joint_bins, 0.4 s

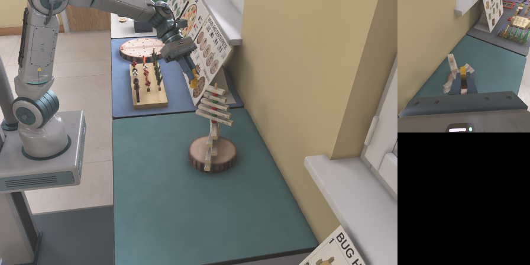R joints 23 13 42 106 -61 64 -79, 571 -28 331, 41 -59 -70, -82 -58 1, 12. Torso joints 410. Camera 384 -1112 910, 15 79 -59, 98 -18 2

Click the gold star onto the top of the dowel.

154 135 137 100 136 102 63 0 128
